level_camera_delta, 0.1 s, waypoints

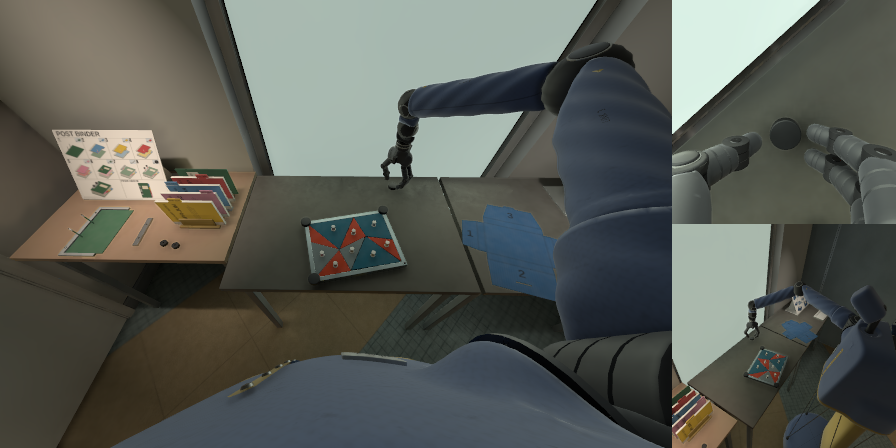R 271 722 804, 0 100 -1, 72 0 -69, 49, tips 0 -37 176, 15 35 178, -15 35 178. Base. Camera 767, 0 80 60, 100 0 0

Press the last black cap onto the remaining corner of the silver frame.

R500522500500500500499t500502500i500499500m500499500 B500500500
